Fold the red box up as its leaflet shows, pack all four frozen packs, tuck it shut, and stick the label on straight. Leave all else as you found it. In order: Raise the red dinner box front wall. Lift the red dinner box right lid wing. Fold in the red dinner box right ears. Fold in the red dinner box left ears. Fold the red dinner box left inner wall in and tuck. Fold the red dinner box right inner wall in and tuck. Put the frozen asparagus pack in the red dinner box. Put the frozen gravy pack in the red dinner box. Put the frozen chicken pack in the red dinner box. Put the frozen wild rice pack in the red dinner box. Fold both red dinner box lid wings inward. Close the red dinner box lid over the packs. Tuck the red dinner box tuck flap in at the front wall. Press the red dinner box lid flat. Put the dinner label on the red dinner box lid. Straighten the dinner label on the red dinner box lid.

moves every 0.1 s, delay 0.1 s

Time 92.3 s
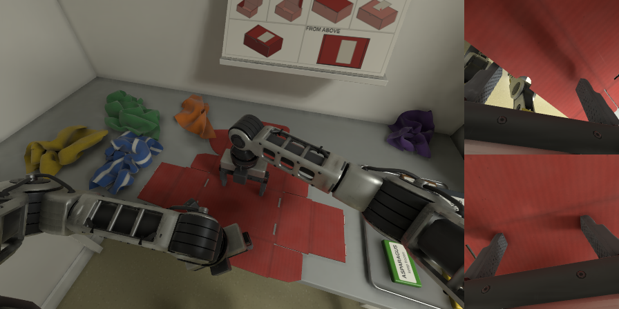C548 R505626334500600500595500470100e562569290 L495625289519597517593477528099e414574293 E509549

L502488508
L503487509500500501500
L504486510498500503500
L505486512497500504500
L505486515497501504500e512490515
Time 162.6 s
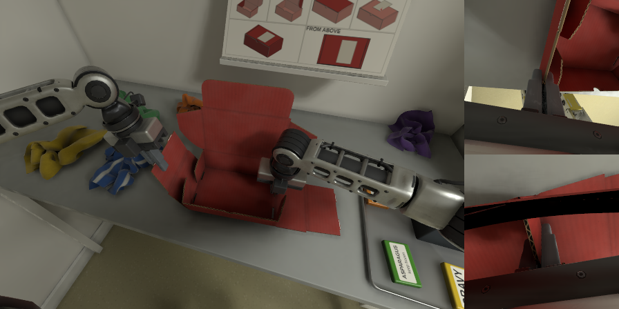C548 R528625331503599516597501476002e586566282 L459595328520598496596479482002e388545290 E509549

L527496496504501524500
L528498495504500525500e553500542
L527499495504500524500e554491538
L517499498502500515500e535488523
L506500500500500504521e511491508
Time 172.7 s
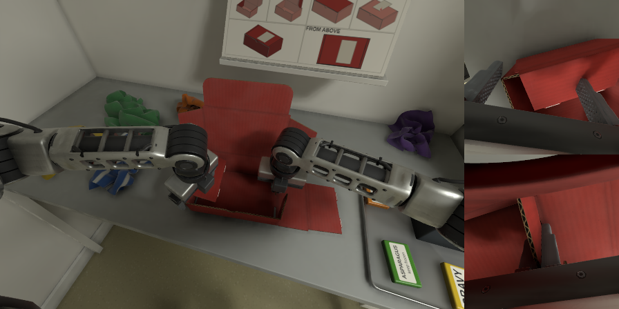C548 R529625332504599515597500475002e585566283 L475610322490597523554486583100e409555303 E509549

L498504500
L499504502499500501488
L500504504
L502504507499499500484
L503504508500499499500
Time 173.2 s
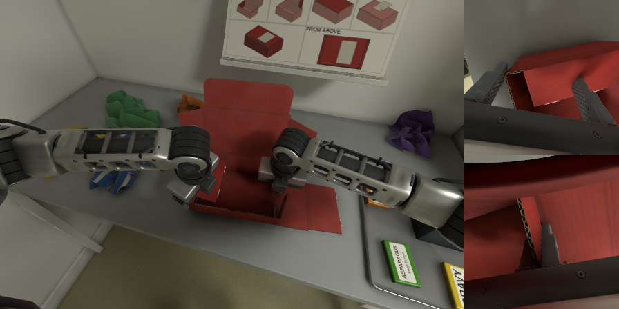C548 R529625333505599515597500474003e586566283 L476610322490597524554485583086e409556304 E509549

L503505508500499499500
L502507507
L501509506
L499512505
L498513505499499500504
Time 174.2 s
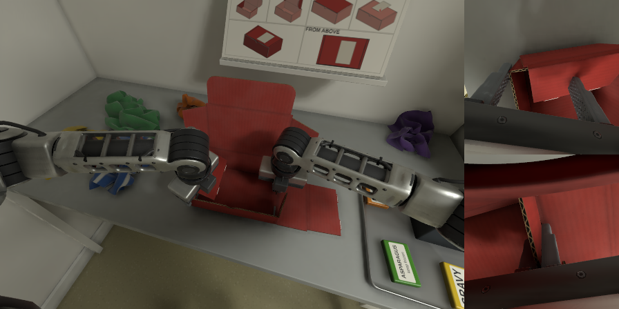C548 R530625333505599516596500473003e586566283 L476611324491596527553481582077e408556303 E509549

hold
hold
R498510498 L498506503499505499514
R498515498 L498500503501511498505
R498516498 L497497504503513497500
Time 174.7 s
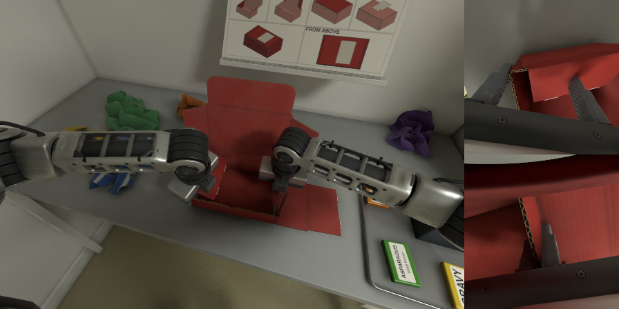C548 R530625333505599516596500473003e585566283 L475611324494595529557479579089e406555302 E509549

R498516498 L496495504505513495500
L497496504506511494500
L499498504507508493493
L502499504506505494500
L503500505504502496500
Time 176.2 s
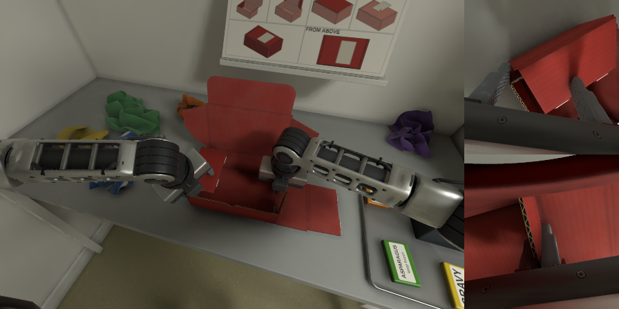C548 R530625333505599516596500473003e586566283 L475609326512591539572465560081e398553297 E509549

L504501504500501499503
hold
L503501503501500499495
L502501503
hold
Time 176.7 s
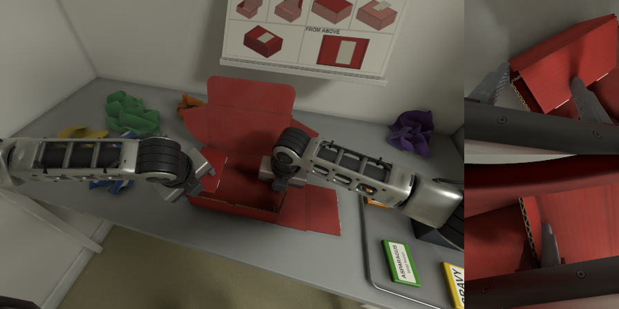C548 R530625333505599516596500473003e586566283 L476609326512591539573465559080e398553297 E509549

L502501504500500499500
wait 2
L502502504498499501496e504497505
L503503505495498505500
L504503505492498508496
L503503504492498509500
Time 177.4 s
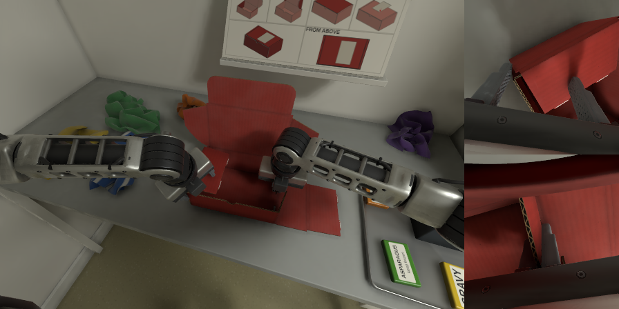C548 R530626333505599516596500473003e586566283 L477610326505595532573475563075e402553301 E509549

L502504504492498509496
L500505504491497510500
L500504505491497510500
L500503505493498507500
hold
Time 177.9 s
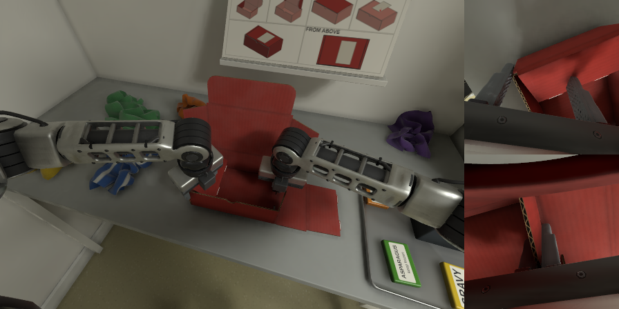C548 R530626333505599516596500472003e585566283 L476612326488598517573496568072e412553307 E509549

hold
L498502507501510498500
L496504511502519497495
L497505515502522497500
L502505517502523496491
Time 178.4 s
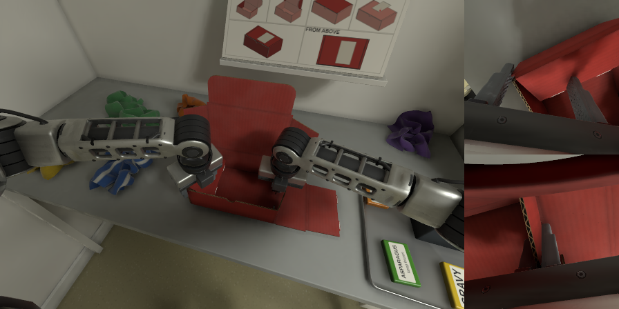C548 R530626334505599516596500472003e585566283 L475613329494598519586495551068e408552305 E509549

L504504517502523496500e491492498
L507503518502523496489
L508503516502523495500
L511503515502523494490
L510504513501523495500
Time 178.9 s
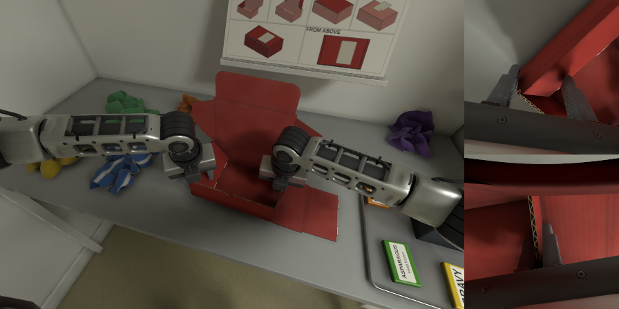C548 R530625334506599516596499472005e586566283 L475614334507598521598490515051e403549303 E509549

L510503511500523495490
L509503510500523495490
L510504510501521495490
L508509514506512500500
L508514518512503504500
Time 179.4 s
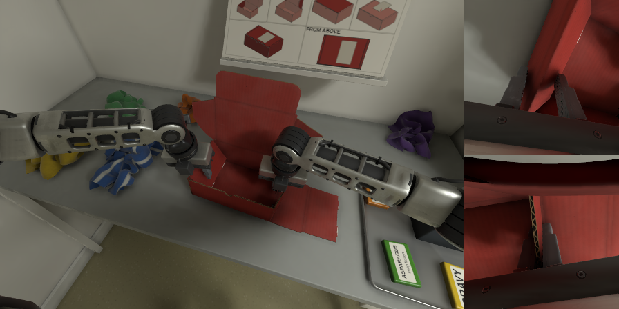C548 R531625334506599516596498472005e586566283 L477616339518597517596486476035e403548303 E509549

L507518519514498506500e515508507
L506518518514497505500
R496516496 L504510512509498503500
L502505504
L502503502501500500503
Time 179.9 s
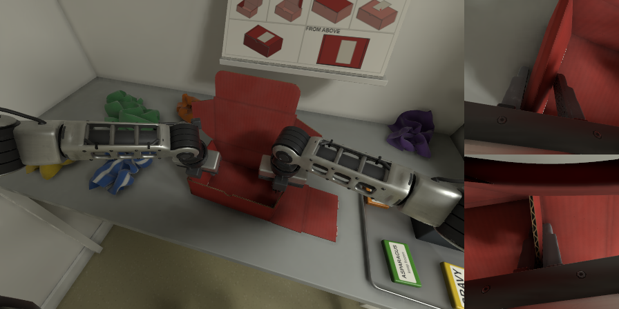C548 R530625334506599516596499472005e585566283 L478622346508593536597500477035e408551305 E509549

hold
L501502501500499500495
hold
hold
L502502504500507500497
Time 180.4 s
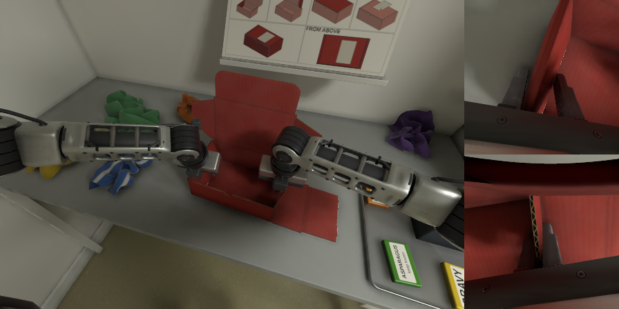C548 R530625334506599516596498472005e585566283 L478622346509592537597500477034e407551305 E509549

R497517496 L503502506500513500490
L500502507500509501500
L499502505500503501490
L496502505
L497503504500500500493
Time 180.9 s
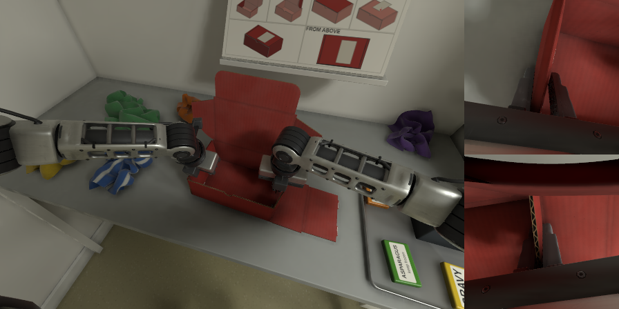C548 R530625334506599516596499472005e585566283 L478622348513593535594500465019e406550304 E509549

L496506505
R497517496499497502514 L496510504
R497517496499497502513 L496514504500500501492
L496517504500500501493
R495516497 L498516503499500500495
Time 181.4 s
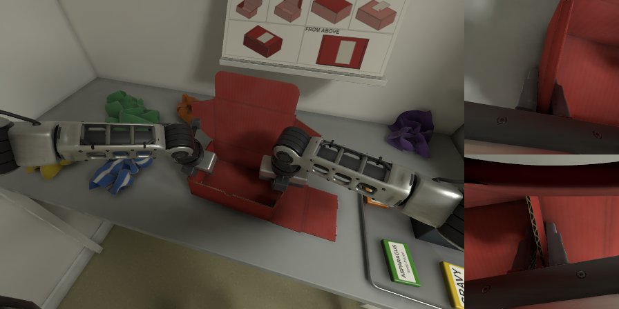C548 R530625334505598517596499473015e586566283 L476623349513592536594501465009e405551305 E509549

R495517497498498501500 L498516502499500500495
L498515502500500500495
R495515497
R496506497
R496497497
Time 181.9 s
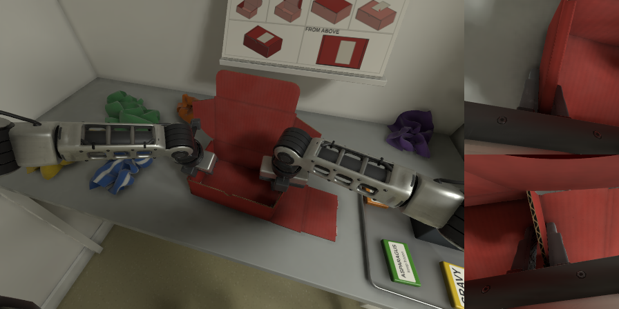C548 R530625334505598517597500474016e586566283 L476624349513593535594500465009e405551304 E509549

R496496498
R499497501 L498515502
hold
hold
hold
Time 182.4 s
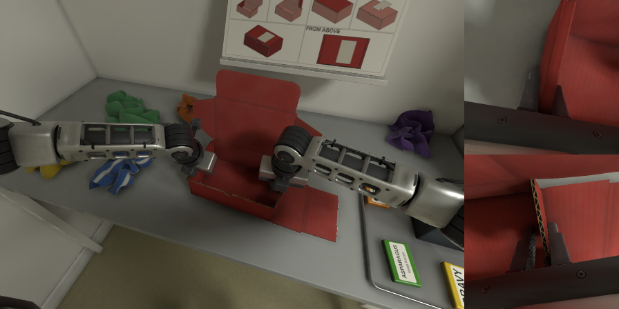C548 R529624332504599515597500475018e586566283 L477624349513593535593500464009e405551304 E509549

hold
hold
R500502503
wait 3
L498516502500499500514
hold
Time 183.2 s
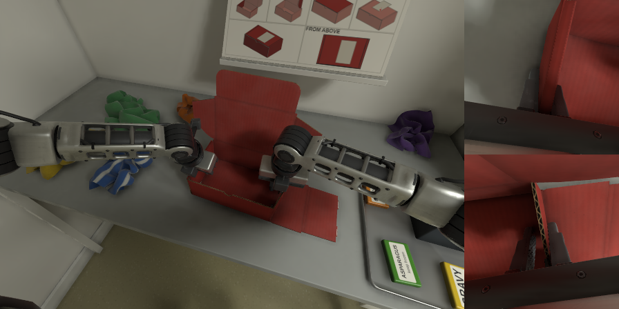C548 R529624333504599515597500475018e586566283 L477624349513593535593500465011e405551304 E509549

L498515503500500500487
R500501502 L498515503
hold
L498514503502499501495
L498514503502499501495
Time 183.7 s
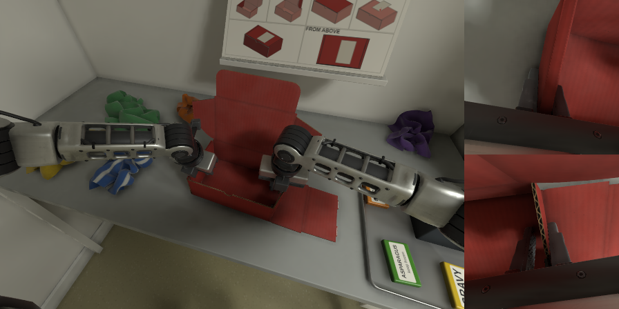C548 R529624333504599515597500475018e586566283 L477624348513593534593500464010e406551304 E509549

L498514503501499500495
hold
hold
hold
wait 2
L499516503501499500515
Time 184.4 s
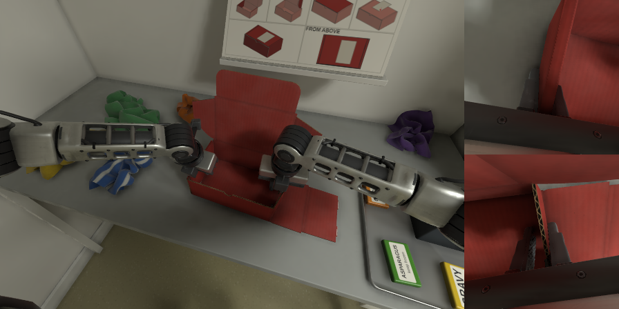C548 R529624333504599515597500475018e586566283 L476624349513593534594500465009e406551304 E509549

L499517503
L498519503501499500496
L498519503
L498519503
hold
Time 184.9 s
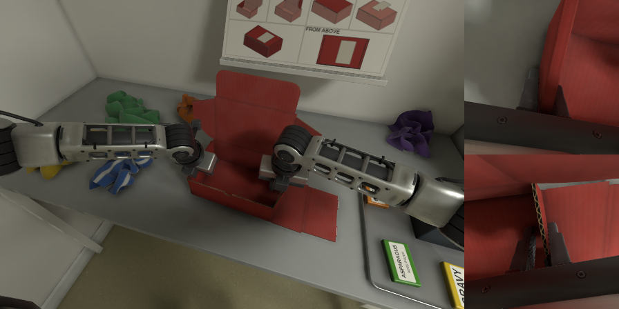C548 R529624333504599515597500475018e586566283 L477624349513593534594500465010e406551304 E509549

hold
L498519503501500500495
L498519503502500500495
L498519503502500500495
hold
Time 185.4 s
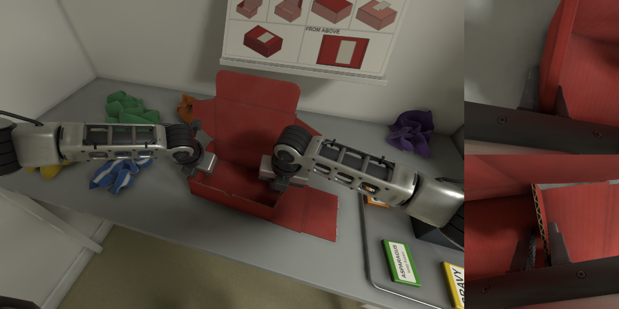C548 R529624333504599515597500475018e586566283 L476624349513593534594500465009e406551304 E509549

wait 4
R493496512509504505522 L498515503
R485491521517508510537 L498512503
R480491522514505512500
R478493520508499512505
R479496521504497508500 L498511503
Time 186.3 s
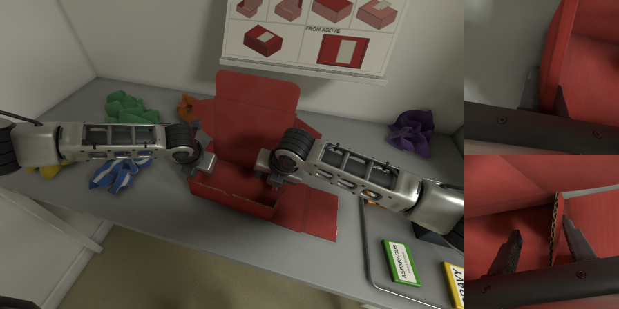C548 R522620341489593534593521471056e586568281 L476624349513593534594500465009e406551304 E509549

R482499520e486497510
R490501514500500501500e490496508
hold
hold
R502501499500500500503
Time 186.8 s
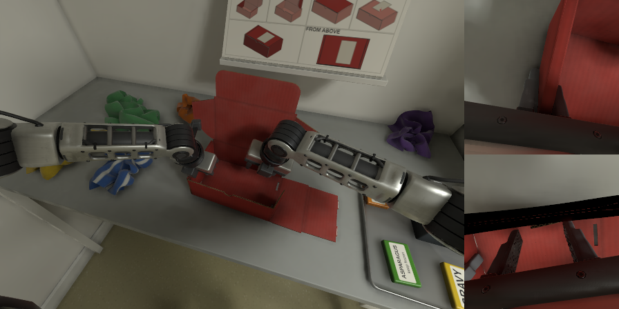C548 R517619346486593535593525472058e582567284 L476625348513593534594500465009e406551304 E509549

R509494490
R517486481500500500490
R520481478 L499508503
R519478480500500500487 L499505503
R515472484 L499502503
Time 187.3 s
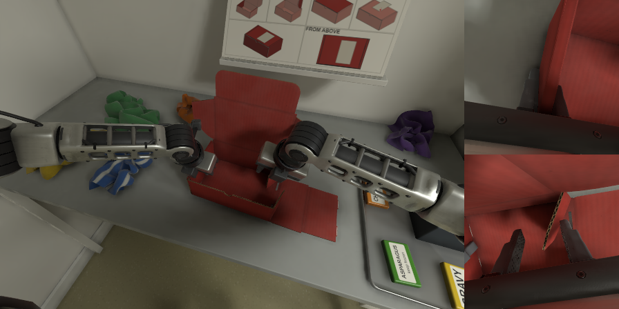C548 R526609335486592536593525473044e593565278 L476624348513593534594500465009e406551304 E509549

R513468485499500500500 L499500503e499497501
R519468480494499504500 L499500502
R528471474490498509500e535481477 L498500500501499500500
R533480473490497513500 L496501496501498500500
R534490473492496516503 L493501490501496500500
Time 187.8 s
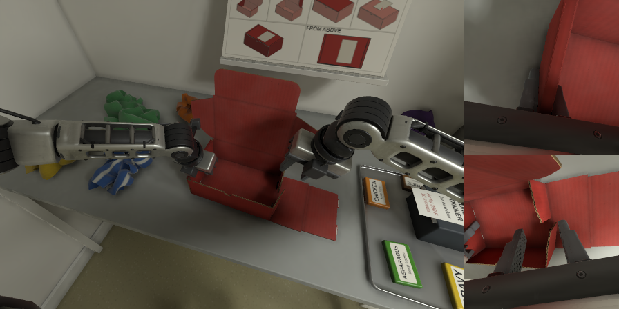C548 R537595324474593525590533472044e609557268 L476624348513593535594500466009e405550303 E509549

R534499474495493520500 L489501484500494500500
R534505476498491523504 L487501481500494500500
R536513477500490524500 L488502481500494500500
R535518480502491523500 L489501483501494500500
R523512489502495514500 L491501486501495500500
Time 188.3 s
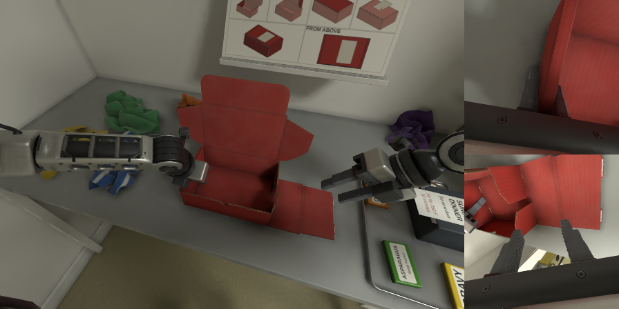C548 R557600311435575514573566483050e623550239 L470624338509593537597500477009e399551299 E509549

L493502490500496500500
L496504495
L499507498
L500509499
L500511499
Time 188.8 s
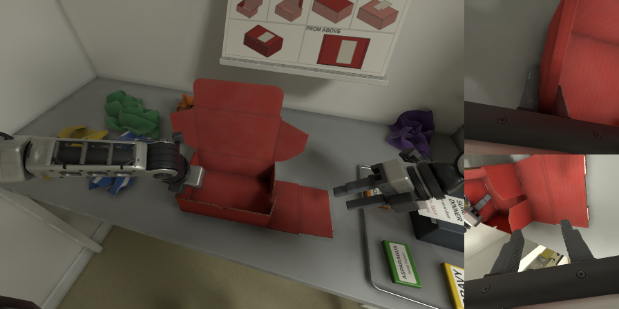C548 R559600311432572514571569485050e624549237 L468624336507593535598500480009e398551298 E509549

L499511499
L499511499
R500501501
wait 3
R500499500
R499499499
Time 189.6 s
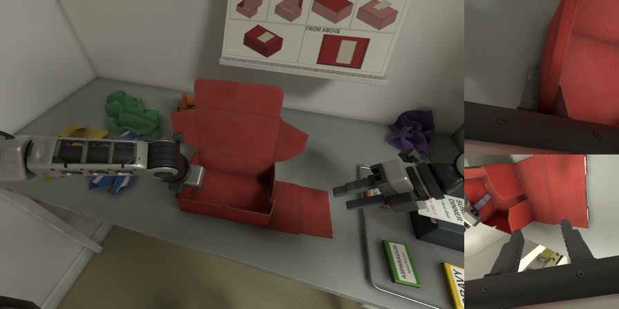C548 R559600311432572514571569485050e624549238 L468624336507593535598500480009e398551298 E509549

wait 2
R500500501
hold
R504510501500499501507 L499511499502500498500
R511527502500499503500 L499511499502500496500
R509537503501500503500 L499511499502500495500
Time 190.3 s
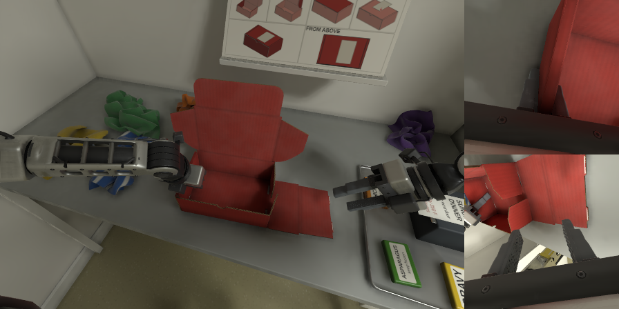C548 R560603311431571514570570486057e623551237 L468624336509593535598498480009e397551297 E509549

R497537504501500502500 L499511499502500494500
R487528504 L499510499502500495500
R484514504500500500500
R485505504500500500506
R484503503
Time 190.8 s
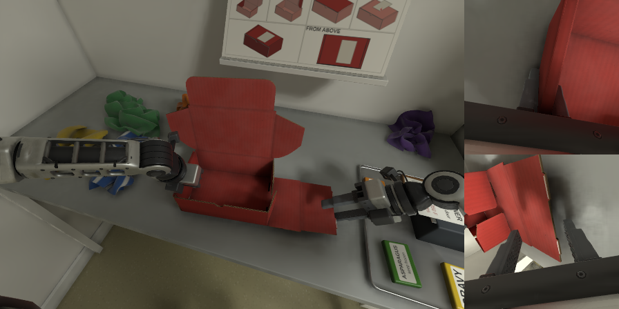C548 R556618312429569514568572486057e619559240 L468624336514593533598492480009e395551296 E509549

R488502503
R494501502500500500497
R499496501500500500488 L500511499503499500500
R501489500 L500511499503499502500
R500484501500500500460 L500511499503500504500
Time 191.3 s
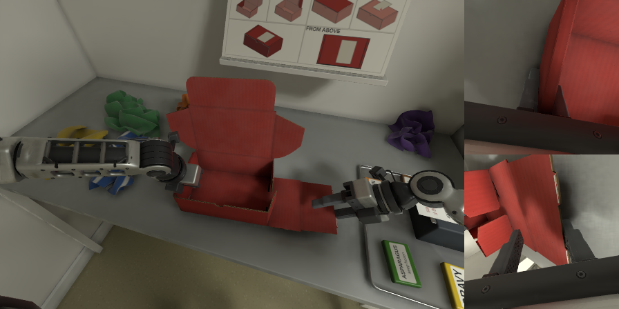C548 R552617313429569514568572486051e619559241 L468624336513593534598494480009e396551296 E509549

R498484501e505490500 L499511499504500505500
R496488501500500500478
L499511499503500501500
R500499501
hold
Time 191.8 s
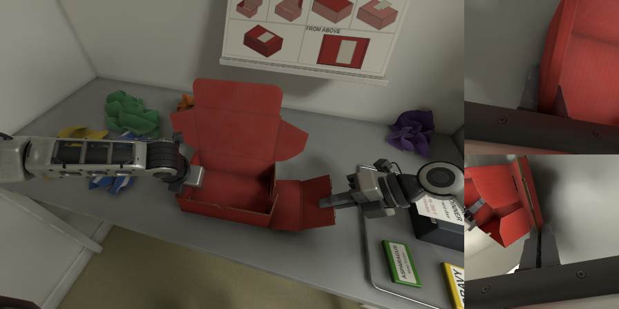C548 R551611313429569514568572486002e620557242 L469624336508593535598499480009e398551298 E509549

hold
hold
R497494502499500497500
R491482503498500492500
R485476504497500487500
R481476504496500483500
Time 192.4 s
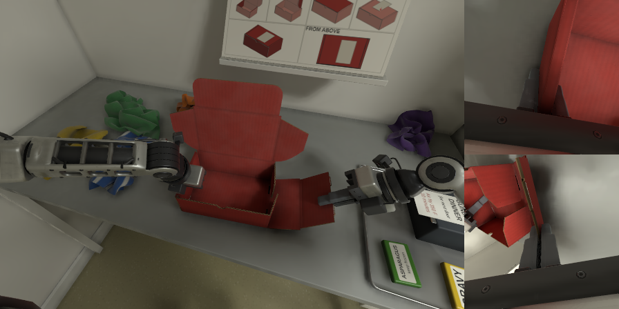C548 R549606314435575513573566485002e620555246 L468624336509593535598499480009e398551298 E509549

R478480505496500481500
R476483506496499479500
R475485506495499478500
R474487506495500477500
R473490506495500476500
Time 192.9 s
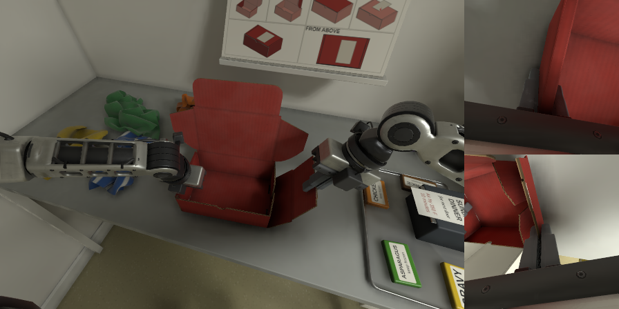C548 R537596316469595506593531481002e607554272 L468624336508593535598499480009e398552298 E509549

R472494506495499475500
R471496506494499475500e445483550
R471498506494499475500e442473545
R478499505496500481500e454473531
R489499502499500491500e478483514
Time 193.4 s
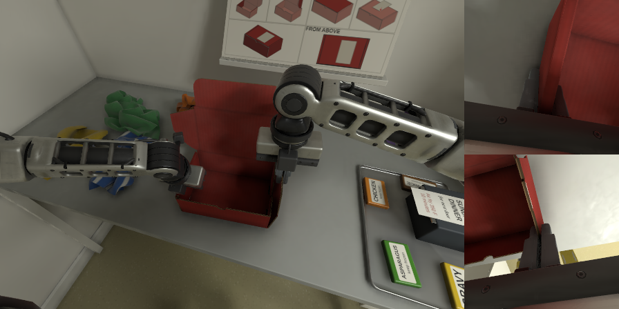C548 R522593319516599496597484480002e579544296 L469624336508593535598499480009e398552298 E509549

R498500501500499498522e496490504
Re502493501
hold
hold
R500490501501500505504e511488498
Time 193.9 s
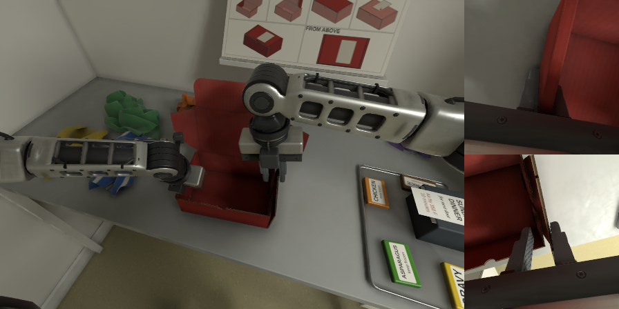C548 R521592319520598496596479481024e578541297 L468624336508593535598499480009e398552298 E509549

R502471500503500514500e528478492
R512470498504500522490e548489478
R528487495505500527500e567507457
R542502492506501529483e573516437
R548507490506500529500e568515422
